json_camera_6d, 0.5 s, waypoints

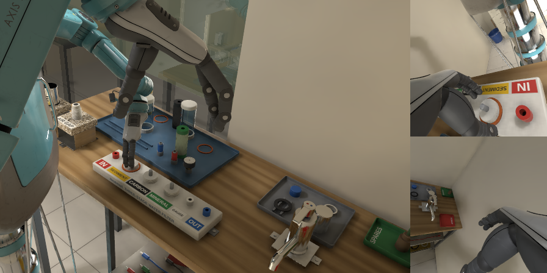R -43 -29 461, -10 84 53, 99 7 7, 96, tips 15 -12 123, 21 106 124, 4 106 125. L -229 61 1176, -10 84 53, -4 -54 84, 64, tips 15 -7 124, 24 -86 125, 7 -88 126. Base. Camera 771, 10 -84 -53
{"right": {"position": [-0.043, -0.029, 0.461], "rotation": [-0.025, -0.539, 0.842, 0.995, 0.071, 0.075], "gripper": 0.096, "thumb": [0.015, -0.012, 0.123], "index": [0.021, 0.106, 0.124], "middle": [0.004, 0.106, 0.125]}, "left": {"position": [-0.229, 0.061, 1.176], "rotation": [-0.994, -0.057, -0.088, -0.044, -0.536, 0.843], "gripper": 0.064, "thumb": [0.015, -0.007, 0.124], "index": [0.024, -0.086, 0.125], "middle": [0.007, -0.088, 0.126]}, "base": [0.000, 0.000, 0.000]}

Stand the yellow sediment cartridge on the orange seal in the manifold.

{"right": {"position": [-0.043, -0.028, 0.461], "rotation": [-0.025, -0.539, 0.842, 0.995, 0.071, 0.075], "gripper": 0.096, "thumb": [0.015, -0.012, 0.123], "index": [0.021, 0.106, 0.124], "middle": [0.004, 0.106, 0.125]}, "left": {"position": [-0.220, -0.090, 1.256], "rotation": [-0.903, 0.148, -0.404, -0.418, -0.523, 0.743], "gripper": 0.063, "thumb": [0.015, -0.007, 0.124], "index": [0.024, -0.085, 0.125], "middle": [0.007, -0.086, 0.126]}, "base": [0.000, 0.000, 0.000]}
